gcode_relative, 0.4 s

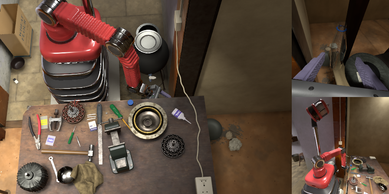R 369 579 239, 33 75 -57, 92 -40 0, 86. Camera 1073 426 2101, -39 0 -92, 6 100 -2

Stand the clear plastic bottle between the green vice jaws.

G91 G1 X9.1 Y38.7 Z-22.9
